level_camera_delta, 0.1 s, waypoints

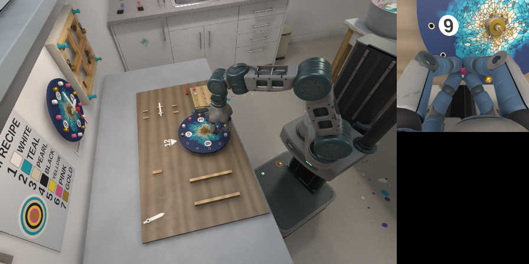R 44 736 612, 0 100 0, 55 0 84, 11, tips 0 -15 157, 15 0 157, 0 15 157, -15 0 157. Base. Camera 839, -5 77 63, 100 6 0

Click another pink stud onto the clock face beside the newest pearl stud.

R506499468500501499489t500504498i493500497m500493497r507500497 B500500500
